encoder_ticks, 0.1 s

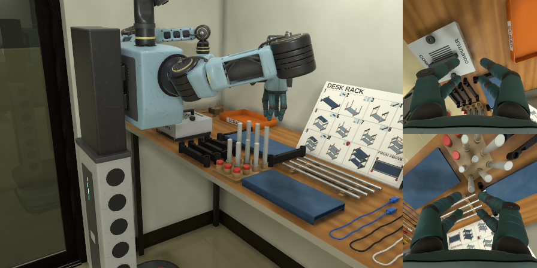R joints 122 60 -111 120 107 -88 -4, 399 -220 984, 0 0 -100, 47 88 0, 27, tips 19 -21 131, 19 22 131, -19 22 131, -19 -22 131. L joints 117 63 -107 103 -77 94 18, 460 299 1002, 1 0 -100, 94 -35 0, 34, tips 19 25 131, 19 -25 131, -19 -25 131, -19 25 131. Torso joints 643. Base. Camera -437 -1070 1297, 52 80 -31, 84 -54 1
3433,2728,782,3417,3262,1046,1998,27,19,-21,131,19,22,131,-19,22,131,-19,-22,131,3379,2767,832,3222,1171,3121,2257,34,19,25,131,19,-25,131,-19,-25,131,-19,25,131,643,0,0,2048

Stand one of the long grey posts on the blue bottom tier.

3434,2729,782,3417,3262,1046,1998,27,19,-21,131,19,21,131,-19,21,131,-19,-21,131,3379,2766,832,3223,1171,3121,2258,34,19,25,131,19,-25,130,-19,-24,131,-19,25,131,643,0,0,2048
